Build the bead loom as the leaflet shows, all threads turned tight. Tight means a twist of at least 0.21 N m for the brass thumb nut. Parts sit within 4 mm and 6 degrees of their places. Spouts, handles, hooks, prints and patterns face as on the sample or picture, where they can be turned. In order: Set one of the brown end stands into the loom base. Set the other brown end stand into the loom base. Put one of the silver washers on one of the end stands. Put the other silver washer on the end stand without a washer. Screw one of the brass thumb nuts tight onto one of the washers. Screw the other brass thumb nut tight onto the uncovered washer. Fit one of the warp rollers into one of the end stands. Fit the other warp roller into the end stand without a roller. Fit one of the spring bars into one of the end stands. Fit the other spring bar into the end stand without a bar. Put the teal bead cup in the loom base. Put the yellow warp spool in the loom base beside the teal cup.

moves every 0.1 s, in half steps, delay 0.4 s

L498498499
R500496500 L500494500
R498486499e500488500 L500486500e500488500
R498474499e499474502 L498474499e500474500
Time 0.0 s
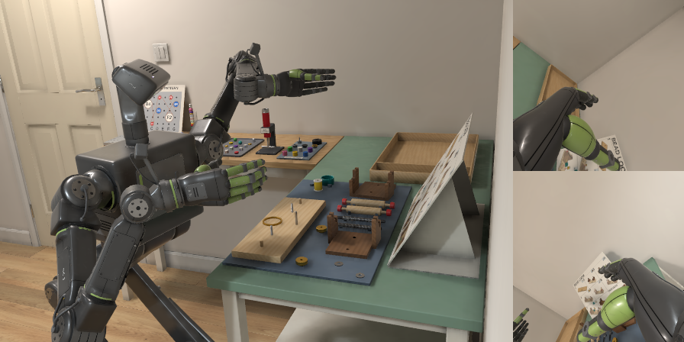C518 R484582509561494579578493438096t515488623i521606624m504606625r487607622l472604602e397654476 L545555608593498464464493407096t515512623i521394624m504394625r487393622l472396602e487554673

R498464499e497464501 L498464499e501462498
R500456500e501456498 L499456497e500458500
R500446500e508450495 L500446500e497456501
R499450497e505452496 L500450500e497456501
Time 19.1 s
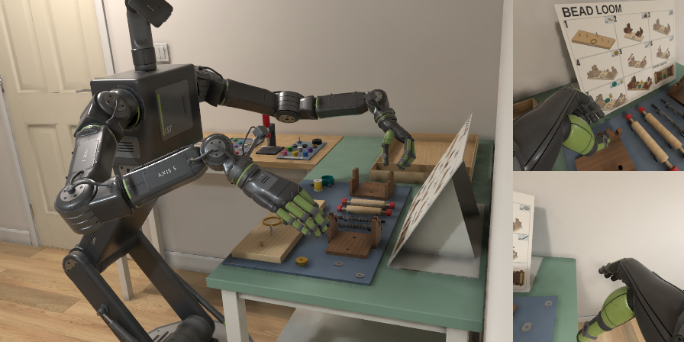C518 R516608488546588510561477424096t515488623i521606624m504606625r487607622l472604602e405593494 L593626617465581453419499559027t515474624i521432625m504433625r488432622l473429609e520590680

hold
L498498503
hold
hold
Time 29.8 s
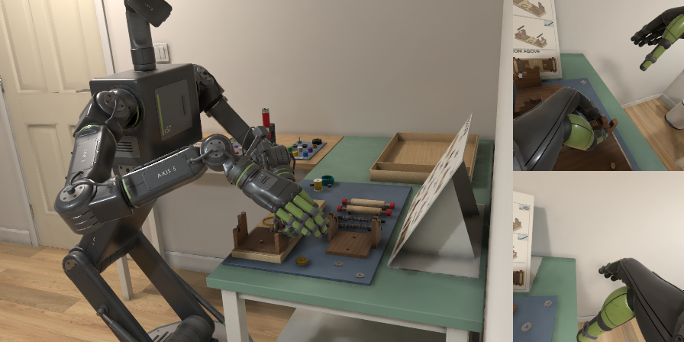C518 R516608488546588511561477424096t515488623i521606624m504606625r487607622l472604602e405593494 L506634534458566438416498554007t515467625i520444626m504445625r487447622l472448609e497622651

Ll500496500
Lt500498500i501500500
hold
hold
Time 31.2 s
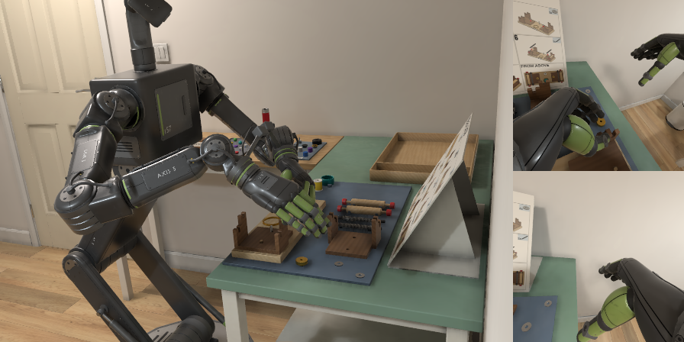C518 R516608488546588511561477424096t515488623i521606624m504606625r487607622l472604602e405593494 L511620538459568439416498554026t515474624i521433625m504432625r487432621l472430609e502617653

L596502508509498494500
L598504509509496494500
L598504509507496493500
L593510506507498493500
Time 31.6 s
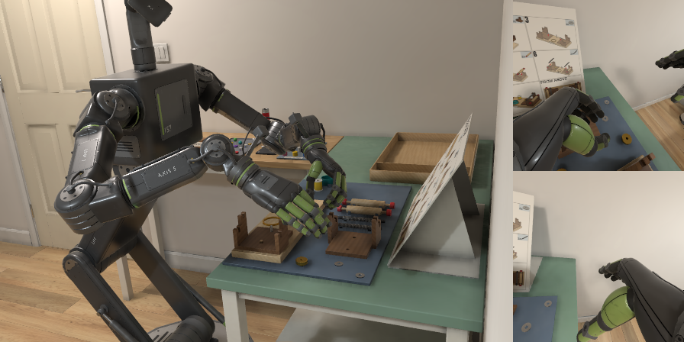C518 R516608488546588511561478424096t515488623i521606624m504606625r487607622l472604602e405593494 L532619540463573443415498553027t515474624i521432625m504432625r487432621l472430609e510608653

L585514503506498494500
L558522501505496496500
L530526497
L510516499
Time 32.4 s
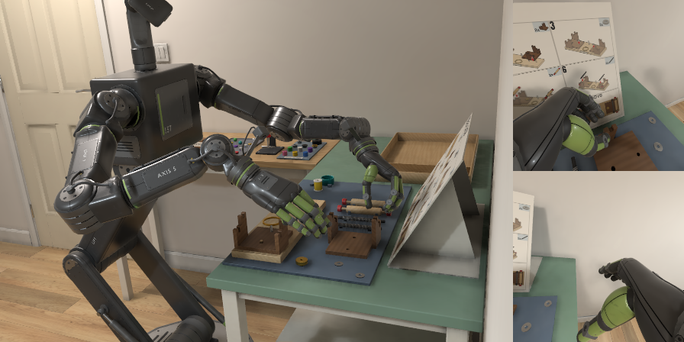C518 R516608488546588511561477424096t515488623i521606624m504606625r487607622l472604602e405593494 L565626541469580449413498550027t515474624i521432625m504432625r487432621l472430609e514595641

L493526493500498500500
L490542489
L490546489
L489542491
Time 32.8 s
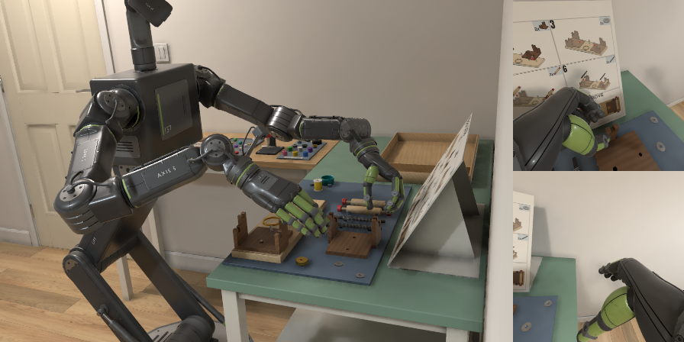C518 R516608488546588510561477424096t515488623i521606624m504606625r487607622l472604602e405593494 L565627541470581450413499550027t515474624i521432625m504432625r487432621l472430609e514595641

L493532493
L497516498
hold
hold
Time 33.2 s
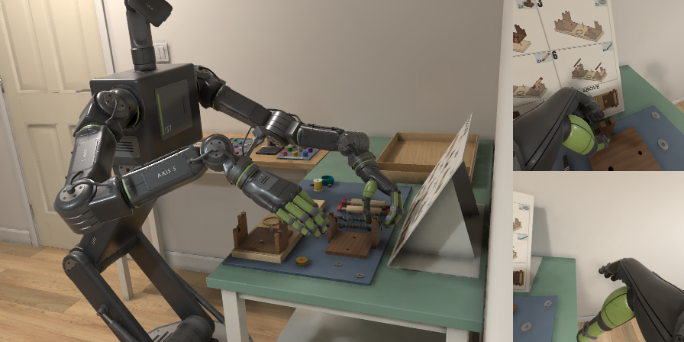C518 R516608488546588511561478424096t515488623i521606624m504606625r487607622l472604602e405593494 L563637538470581450413498550027t515474624i521432625m504432625r487432621l472430609e511598637

L498496503
Lt500496500i500504500m500505500r501505500l500505500
hold
Lt500496500i500504500m500505500l500506500
Lt500496500i500504500m500505500r500505500l501506500
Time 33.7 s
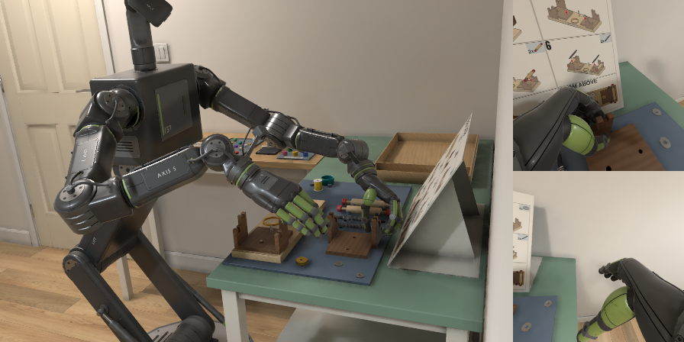C518 R516608488546588511561477424096t515488623i521606624m504606625r487607622l472604602e405593494 L563640538470581449413498549027t515474624i521432625m504432625r487432621l472430609e510598636

Li500504500m500505500l500506500
Lt500497500i500504500m500505500r500504500l500506500
Lt500496500i500504500m500505500r500505500l500506500
Lt500496500i500504500m500505500l500506500
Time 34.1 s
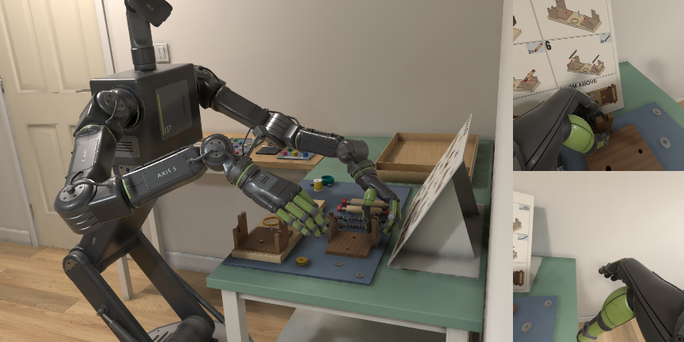C518 R516608488546588511561477424096t515488623i521606624m504606625r487607622l472604602e405593494 L563640538470581450413498549018t515470624i521436625m504438625r488437621l472436609e510598636

Lt500496500i500504500m500505500r500505500
Lt500501500i500505500m500500499r500505500
Li500505500r500505500
Lt500494498i500502499m500503498r500505500l500502500
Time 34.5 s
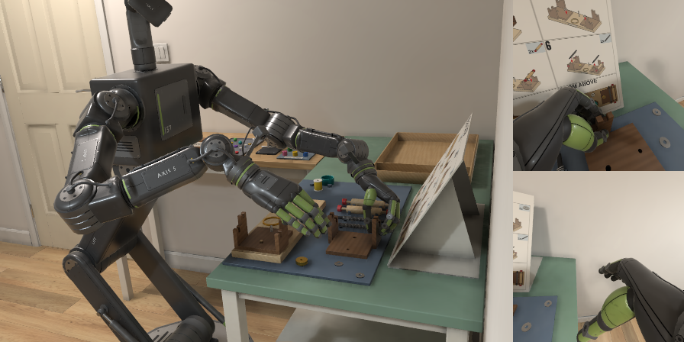C518 R516608488546588511561477424096t515488623i521606624m504606625r487607622l472604602e405593494 L563640538470581450413498549009t515467624i521441625m504443626r488442622l472443610e510598636

Lt501484496i499504498m500506499r500503500
Lt502476492i499507496m500507498r500502499
Lt502475491i499509496m500506498r500504498
Li499510496m500507497
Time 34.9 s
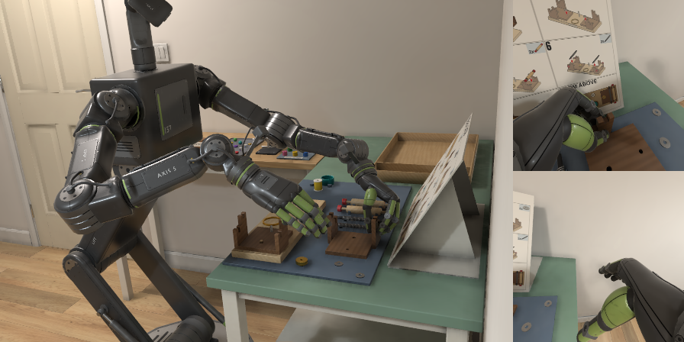C518 R516608488546588511561477424096t515488623i521606624m504606625r487607622l472604602e405593494 L563640538470581449413499549009t515468625i521445626m504444625r488447622l472447609e510598636

hold
hold
L498480503
L498456503
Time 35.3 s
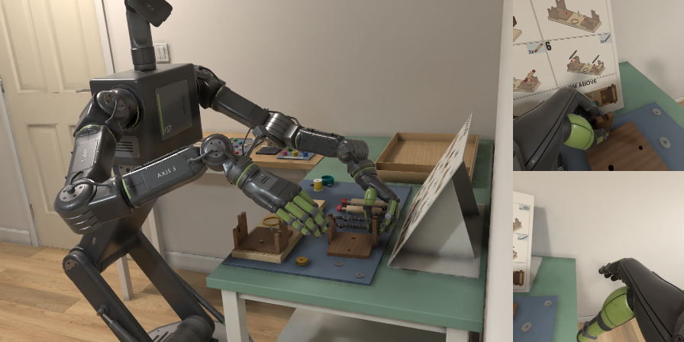C518 R516608488546588511561477424096t515488623i521606624m504606625r487607622l472604602e405593494 L563640538470581450413499549005t515465625i521444625m504446625r487448622l472448609e510598636

L499428502
L496412507500502500500e522470514
L484418530e526484542
L473436556500502500500e522504567
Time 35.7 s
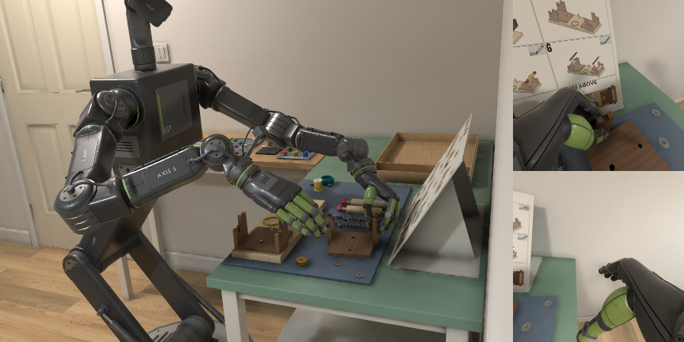C518 R516608488546588511561478424096t515488623i521606624m504606625r487607622l472604602e405593494 L563637538470581449413499549005t515465625i520444625m503447625r487449622l472448609e510598636

L462466577499504502500t500477491i500511496m501507496e513524586
L455488588499504502500
L452502593499504502500
L451502592500504500500
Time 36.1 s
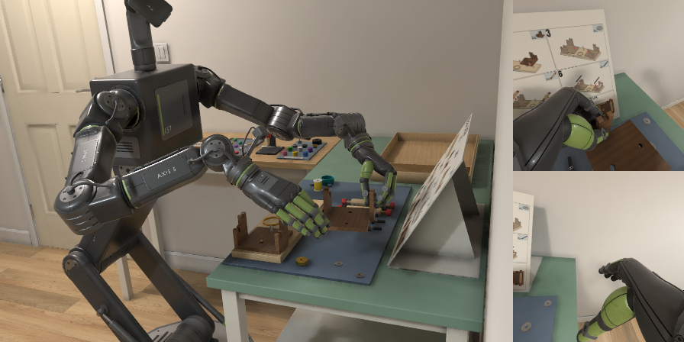C518 R516608488546588511561478424096t515488623i521606624m504606625r487607622l472604602e405593494 L561621541470581450413499550005t515465625i520444625m503447625r487450622l472448609e515594642

L451504592502506501500
L453504591
L452506593499504502500
L452506593499504502500
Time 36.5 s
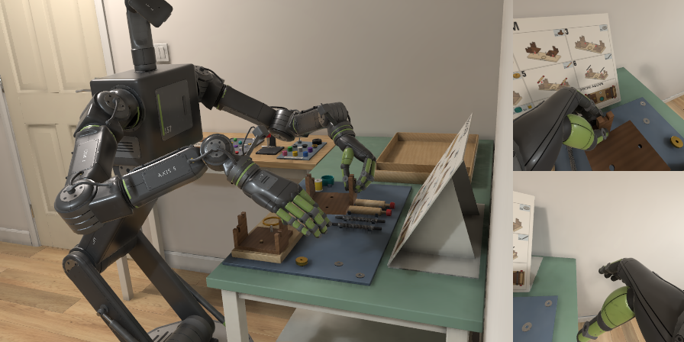C518 R516608488546588511561478424096t515488623i521606624m504606625r487607622l472604602e405593494 L552619560469581450414500552005t515465625i520444625m504447625r487450622l472449609e516601662

L454510589501504503500
L460514581501504503500
L470524557499504502500e473492563
L483528532t499478491i500510496
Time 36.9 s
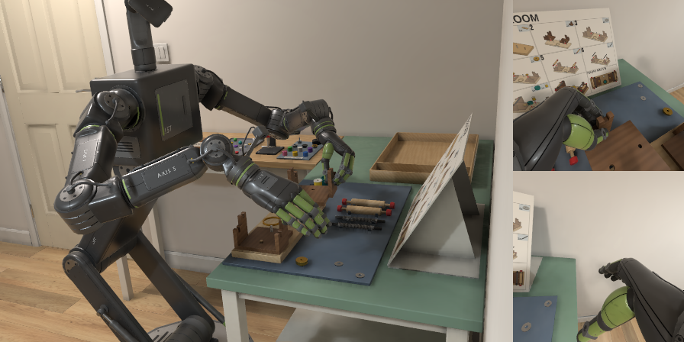C518 R516608488546588511561478424096t515488623i521606624m504606625r487607622l472604602e405593494 L541620579468581451416500554005t515465625i520444625m504447625r487450622l472449609e512605683

L492518514
hold
hold
hold
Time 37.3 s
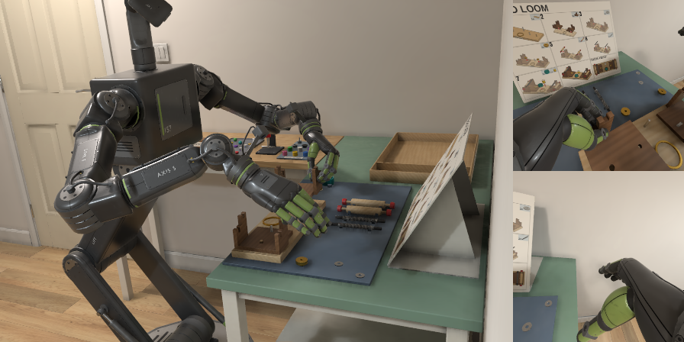C518 R516607488546588510561477424096t515488623i521606624m504606625r487607622l472604602e405593494 L534624594467581451417499556005t515465625i520444625m504447625r487450622l472449609e505604701

L499498502
L503502499501504503500
L506506499501506506500
L506506499499504506500
L502508501
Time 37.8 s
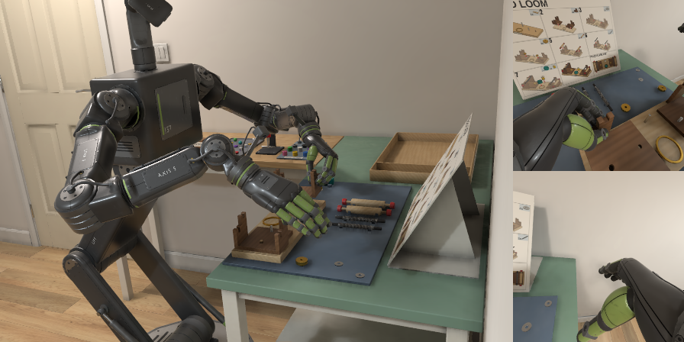C518 R516608488546588511561477424096t515488623i521606624m504606625r487607622l472604602e405593494 L533626595466581451417499556005t515465625i521445625m504447625r487449622l472449609e504604703

L499508502
L499506502
L499506502
L499508502
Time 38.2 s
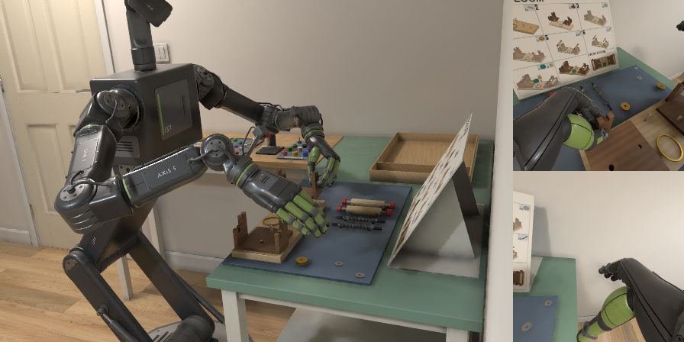C518 R516608488546588510561477424096t515488623i521606624m504606625r487607622l472604602e405593494 L534627594463580452419497558005t515465625i521445625m504447625r487449622l472449609e505604702

L499508502
L499508502
L499508502
L499508502
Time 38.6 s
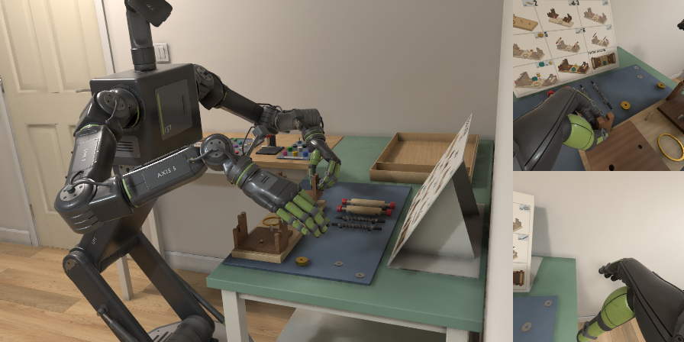C518 R516608488546588510561477424096t515488623i521606624m504606625r487607622l472604602e405593494 L534629594462579452419497558005t515465625i521445625m504447625r487449622l472449609e504605702

L499508502t498478492m501508497r501503499
L499508502
L499506502
L499506502
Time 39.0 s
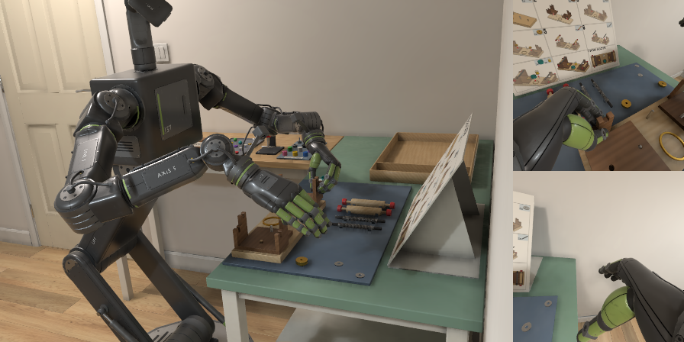C518 R516608488546588510561477424096t515488623i521606624m504606625r487607622l472604602e405593494 L534632594462579452419497558005t515465624i521445625m504447625r487449622l472449609e503606702

L499506502
hold
hold
Lt498486495i499505498m500504497r501502499
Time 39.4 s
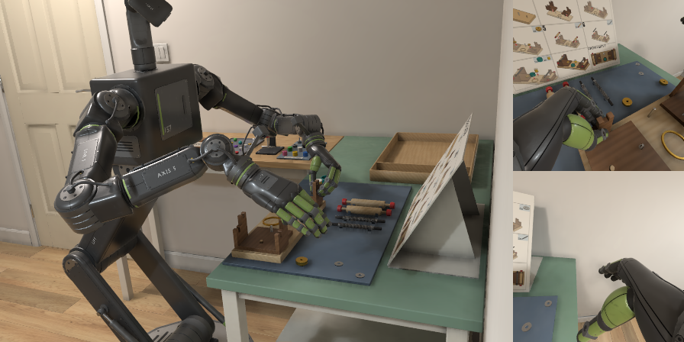C518 R516608488546588510561477424096t515488623i521606624m504606625r487607622l472604602e405593494 L534634594462579452419497558005t515466625i521445625m504447625r487449622l472449609e503607702

Lt500498500i500501500m500501500r500501500
Lt500502500i500498500m500498500r500498500l500498500
Lt500503500i500496500m500496500r500496500l500496500
L497500501t499506499i500492500m500493499r500489500l500491500
Lt500508499i500490500m500487500r500485500l500487500
Lt500504499i500493500m500490500r500489500l500491500
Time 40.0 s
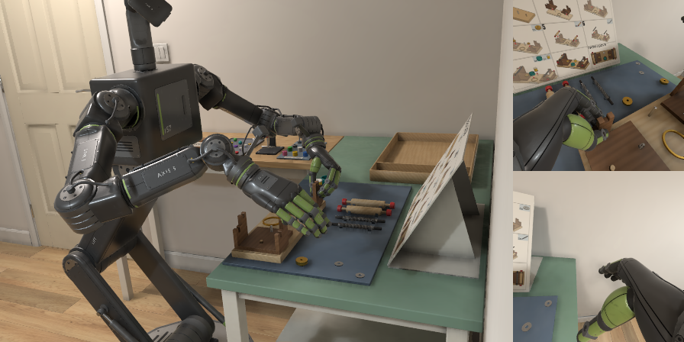C518 R516608488546588511561477424096t515488623i521606624m504606625r487607622l472604602e405593494 L535635594462579452419497558007t515467625i521444625m504447625r487450622l472448609e503607702

Lt500501500m500494501r500493500l500493500
L499498502l501495500
Lt500499500
Lt500499500
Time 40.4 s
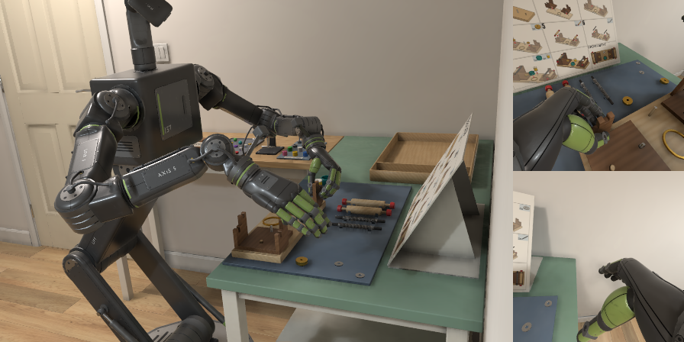C518 R516608488546588511561477424096t515488623i521606624m504606625r487607622l472604602e405593494 L534635594462579452419496558019t515473625i521437625m504440625r487440622l472440609e503607702

hold
hold
hold
Ri499500500m500487500r500495501
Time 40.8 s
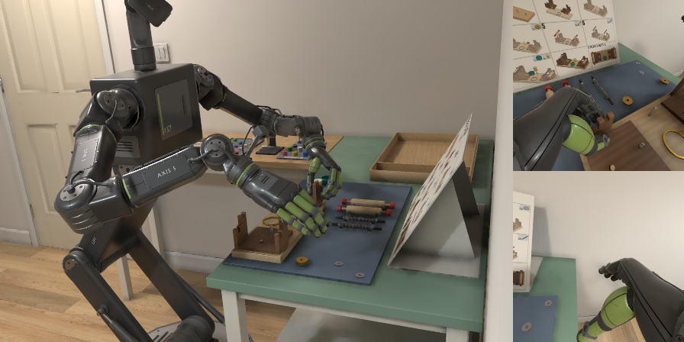C518 R516608488546588510561477424096t515488623i521606624m504606625r487607622l472604602e405593494 L534635594462579452419497558025t515474624i521434625m504434625r487433622l473432609e503607702

Ri496500500m500461491r500472499l501485506
Ri495500500m501443468r501440477l505454502
Ri495500500m502453453r502441452l507436478
Rm502476459r504465447l506452454
Rr503491466l504479458
Rr500500488l501499479
Rr500500497l500502494
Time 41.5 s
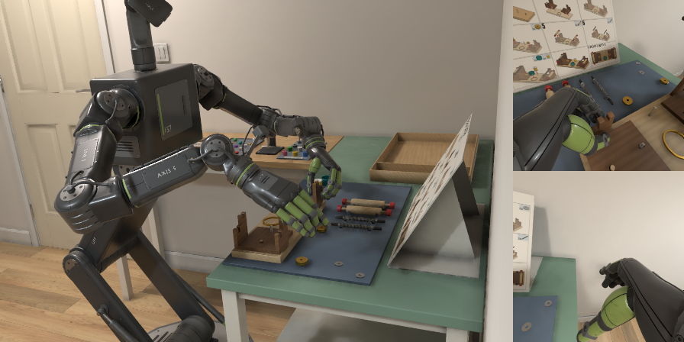C518 R516608488546588510561477424083t515488623i518606624m504568616r486575620l473586609e405593494 L534635594462579452419497558024t515473624i521434625m504434625r487433622l473431609e502607702

Rl500501497
Rr500500499
hold
Rl501500499
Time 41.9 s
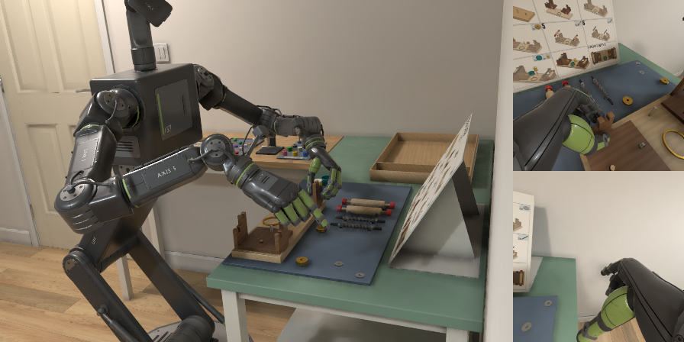C518 R516608488546588510561477424072t515488623i515605624m506544575r490540567l478538563e405593494 L534635594462579452419497558024t515473624i521434625m504434625r487433622l473431609e502607702

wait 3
R504504505499500502500t500502501i500496501 L503476507
R512510507497502505500t500512502i500483499 L506454513501502498500
R520516510498502508500t500512501i500483497 L509442515503504495500
R525522513498502511500t500513501i500486493 L510440514504506490500
R530530516497502512500i501487484 L517444515508512484500
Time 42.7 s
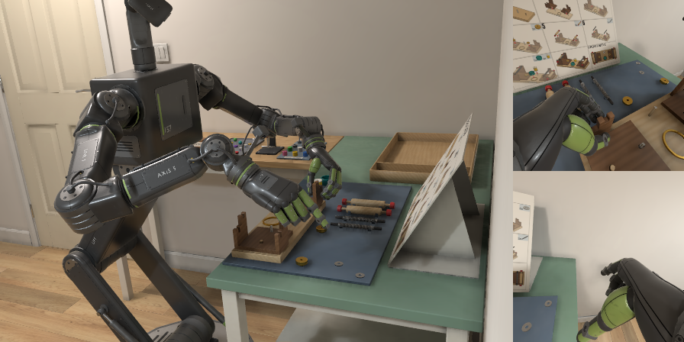C518 R516608488546588510561477424072t515488623i515605624m506544575r490540566l479539560e405593494 L534635594462579452419496558024t515473624i521434625m504434625r487433622l473431609e502607702

R534532517496504514500i501489487 L523452516510518476500
R536536518497504517500t500501497i502490490 L532460520512520472500
R538536519497504517500t500504493i501491497 L540468522512520472500
R540538520495504516500t500509486i501495499 L546474524513520471500
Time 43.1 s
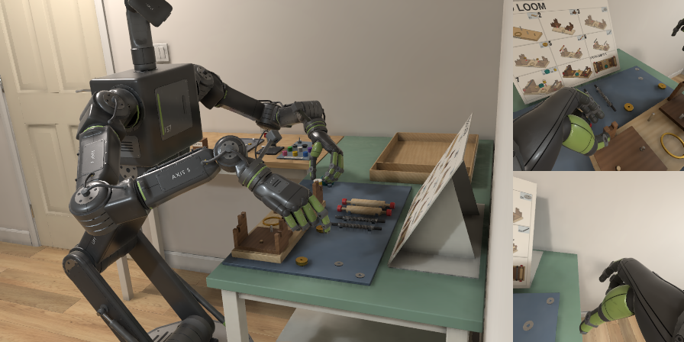C518 R521613490540591509561481423048t515502627i515585620m506544575r490540566l479539560e411595496 L537623597465582455421499561024t515473624i521434625m504434625r487433622l473431609e505602703

R540538520495504516500t500511483i500496500 L546476524513520471500
R538536519497504517500t500510487 L546476524513520471500
R538536519497504517500t501510494 L545478523512520472500
R538538519495504516500 L540480520511518474500
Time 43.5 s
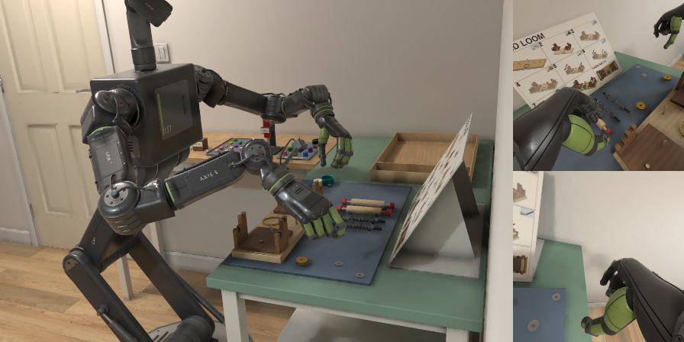C518 R529621494529596506561486422036t516507622i517571607m506544575r490540566l479539560e424598501 L546615602477592468432508572024t515473624i521434625m504434625r487433622l473431609e510596702

R536538518495504516500t501503500i501495499m500500499r500500499l500500499 L530484516508514479500
R534540517497502517500i500500501r499500500 L515490509506508487500
R531538514498502515500t500502499i500500501r499500500
R523534512497504512500t500506498i500496498m500500499r500500499l500500499
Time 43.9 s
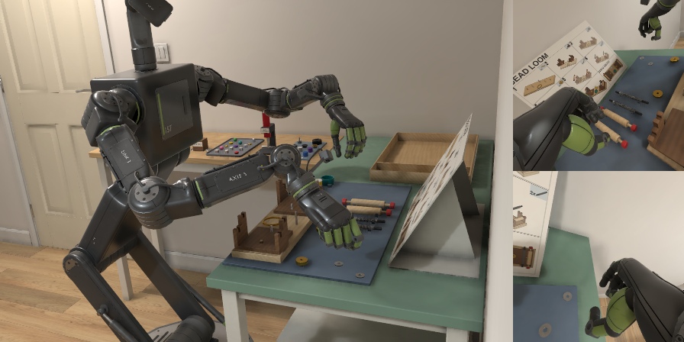C518 R537631498516599503560492420021t516520607i517569607m506544575r490540566l479539560e437599507 L557611607494598480446513583024t515473624i521434625m504434625r487433622l473431609e513591701

R515530507498502508500t500503500i500501500m500500501r501500500l500500501
R507524504498500503500m500500501
R502518501m500500501r500500501l500500501e509498508
R498510499e506496501
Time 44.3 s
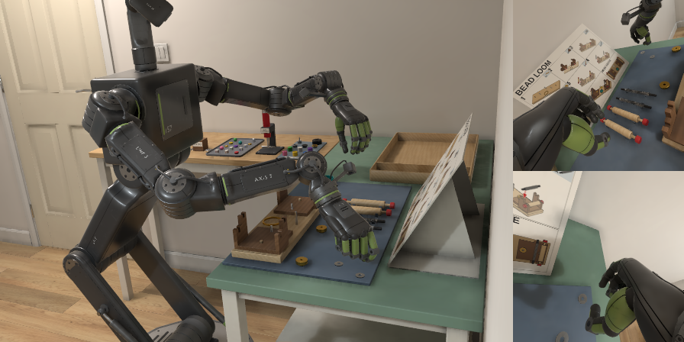C518 R545640501504600500559498419018t517523606i517568608m506544574r490540566l479539559e450598516 L560610609500599484451514586024t515473624i521434625m504434625r487433622l473431609e514589701

hold
R497498501
hold
hold
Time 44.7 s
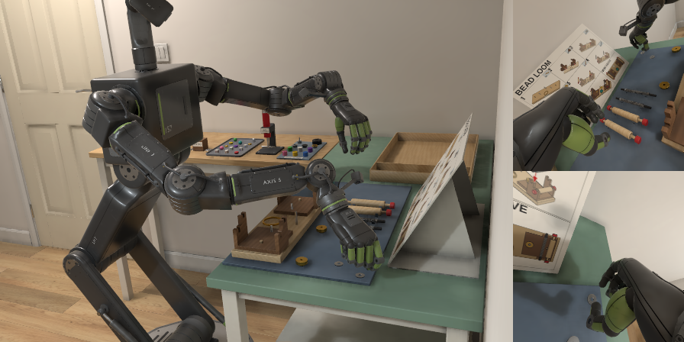C518 R547645502501600499559499419015t517525607i517569608m506544574r490540566l479539560e454598520 L560610609500599484451515586024t515473624i521434625m504434625r487433622l473431609e513589701

hold
hold
L498498496
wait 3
R496500500
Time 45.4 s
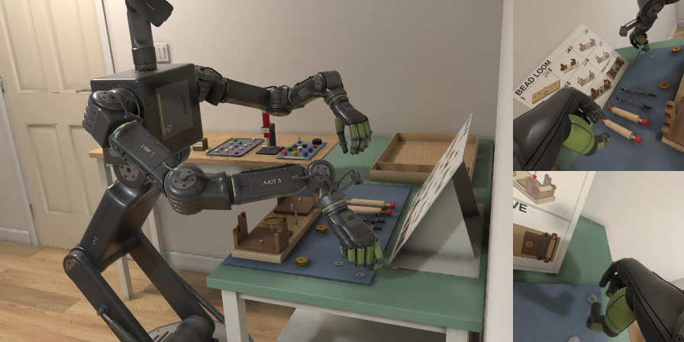C518 R547645502501600499558499419016t517525607i517569608m506544574r490540566l478539560e454598520 L560610609500599484451515586024t515473624i521434625m504434625r487433622l473431609e513589701

R494502501500502500500
R494506501
R496508502502500501500
R497508501
R498508499
R498508499
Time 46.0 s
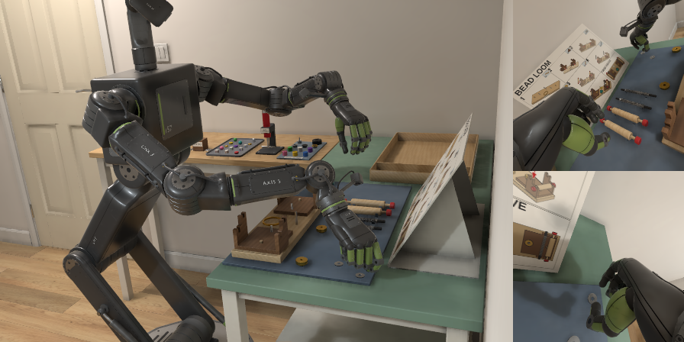C518 R546646502501600499558499419016t517525607i517569608m506544574r490540566l478539560e453598520 L560610609500599484451515586024t515473624i521434625m504434625r487433622l473431609e514589701

R497508501
R497508501
R497508501
R497508501
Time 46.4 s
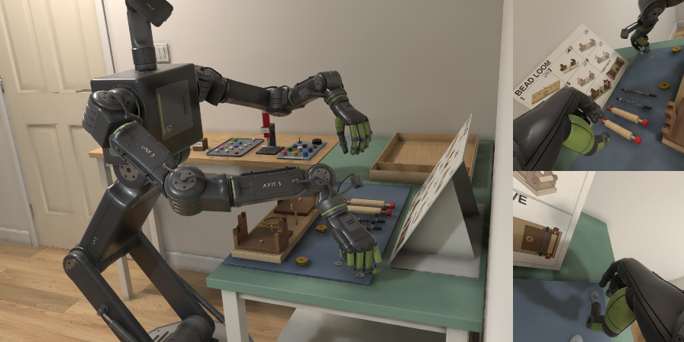C518 R546648502500600500558500419016t517525607i517569608m506544574r490540566l478539560e454599520 L560610609500599484451515586024t515473624i521434625m504434625r487433622l473431609e514589701

R497508501
R497506501
R497496501
hold
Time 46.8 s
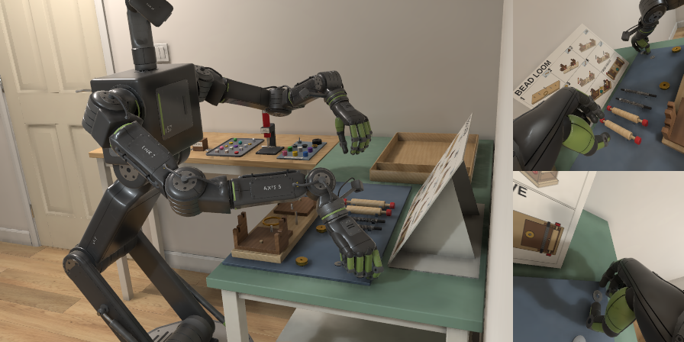C518 R546650502500600500558500418016t517525607i517569608m506544574r490540566l478539560e454600521 L560610609500599484451514586024t515473624i521434625m504434625r487433622l473431609e514589701

hold
hold
hold
hold
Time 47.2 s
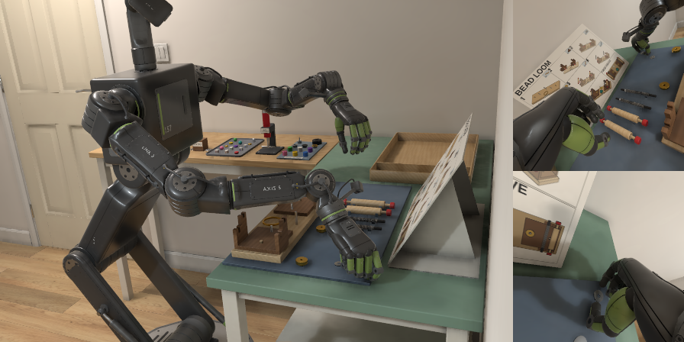C518 R546651502501600500558500418016t517525606i517569608m506544574r490540566l478539560e454600521 L560610609500599484451515586024t515473624i521434625m504434625r487433622l473431609e514589701

Rt501505500i500495500
hold
Ri501495500
R497498501t500502500i501495500
Ri501495500
Rt499497500i500495500
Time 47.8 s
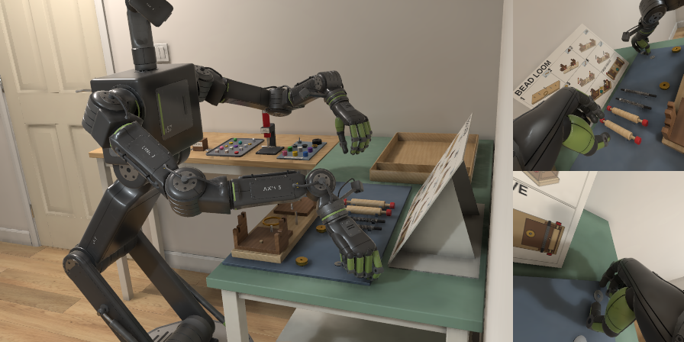C518 R546651502500600500558500418013t517527607i517567608m506544574r490540566l478539560e454600521 L560610609500599484451515586024t515473624i521434625m504434625r487433622l473431609e514589701

Rt500496500i500495500
Rt500501499i500498499m500500499l500500499
R497500501t501506498i501497498m500500497r500500497l501500497
hold
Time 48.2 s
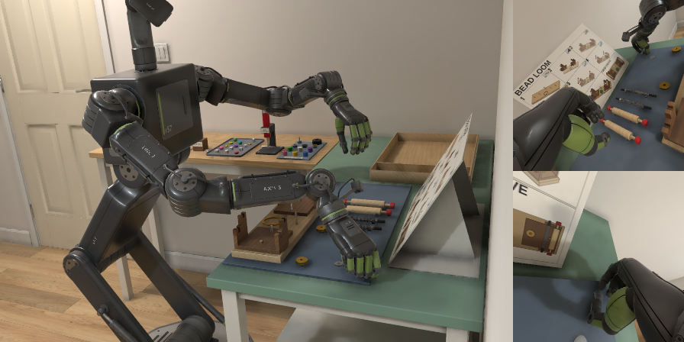C518 R546651502500600500558500418007t517531607i518561608m506544574r490540566l478539560e454600521 L560610609500599484451514586024t515473624i521434625m504434625r487433622l473431609e514589701

R497502501m500500497r500500497
R498502499m500500497r500500497l501500497
Rm500500497r500500497
Rm500500497
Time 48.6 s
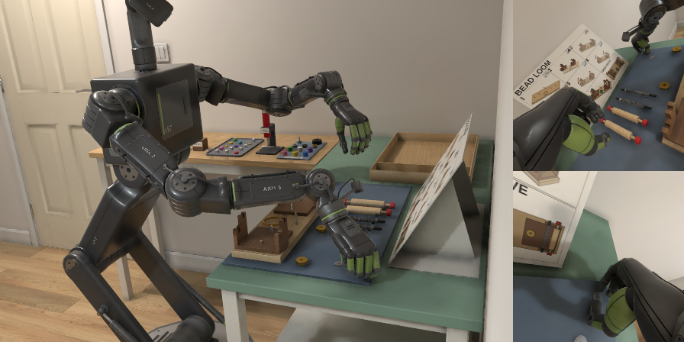C518 R546651502500600500558500418007t517529606i518559608m506544573r490540566l478539559e454600521 L560610609500599484451514586024t515473624i521434625m504434625r487433622l473431609e514589701

Rm500500497r500501497l500500498
hold
Rm500500497l500501498
hold
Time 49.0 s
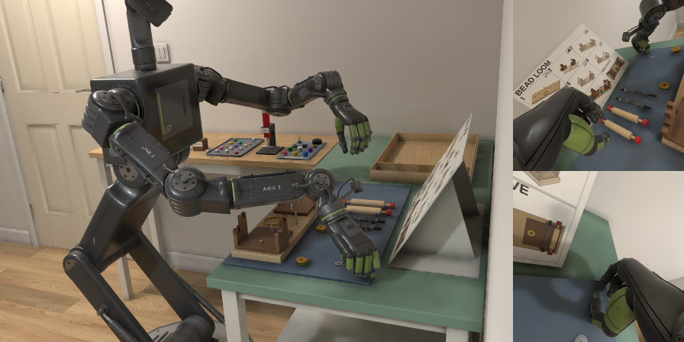C518 R546651502500600500558500419006t518531607i519560608m506544569r490540561l479539555e454600521 L560610609500599484451515586024t515473624i521434625m504434625r487433622l473431609e514589700

Rm500501498r499501499
R498496499
R498488499r500501499l500501499
R494480506500498500500
R490476520500492500500
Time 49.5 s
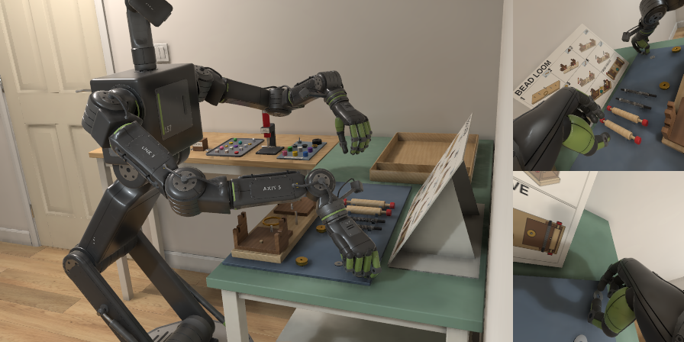C518 R546651502500600500558500419006t518531607i519560608m506544565r490541559l479540553e454600521 L560610609500599484451515586024t515473624i521434625m504434625r487433622l473431609e514589700

R483478539500486500500
R476478558500480500500
R469478577500472500500
R466478589500468500500
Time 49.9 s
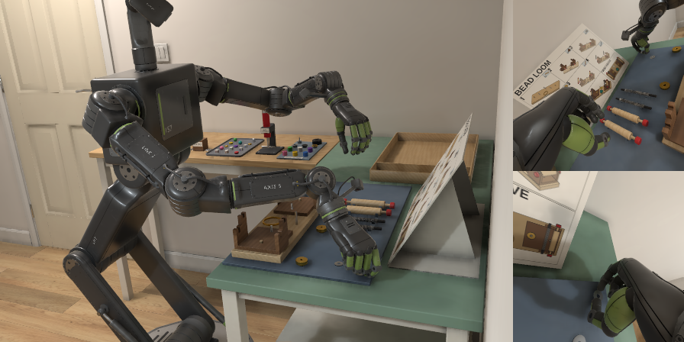C518 R546649503500600500559500419006t518531607i518561608m506545564r490542558l479541552e453600521 L560610609500599484451514586024t515473624i521434625m504434625r487433622l473431609e514589700

R464478597500466500500
R462478599502464501500e484506492
R462478599502464501500e490502494
R462478596502464501500
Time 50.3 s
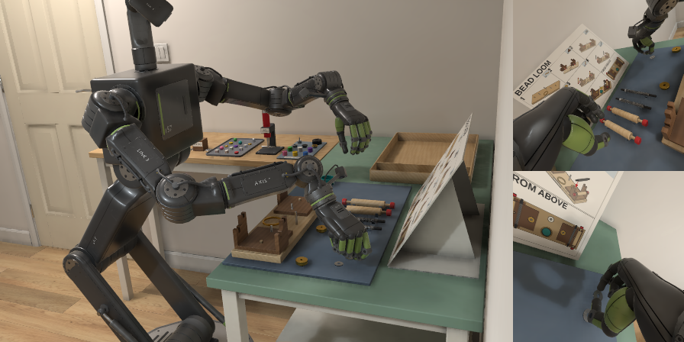C518 R542644515501600499570499429006t518531607i518561608m506545564r490542557l479541552e448602517 L560610609500599484451515586024t515473624i521434625m504434625r487433622l473431609e514589701

R462478599502464501500
R462476599500466500500
R462476599499464502500
R464476597501464503500t499502499r499501500
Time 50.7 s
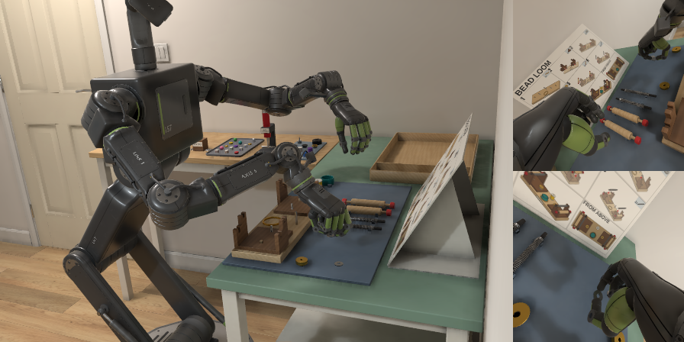C518 R534640536501600499586499449006t518531607i518561608m506545564r490542557l479541552e444605516 L560610609500599484451515586024t515473624i521434625m504434625r487433622l473431609e514589701

R465476598502466501500
R464478600502466501500e522500521
R466490589500466500500e521500520
R470508575500470500500
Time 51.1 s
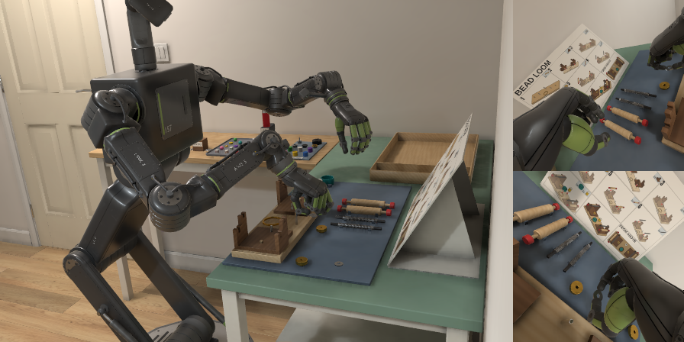C518 R526635558501600499597499474006t518531607i518561608m506545564r490542557l479541552e444606517 L560610609500599484451514586024t515473624i521434625m504434625r487433622l473431609e514589700

R477526556502480501500
R488536528502490501500
R495532509
R496516500
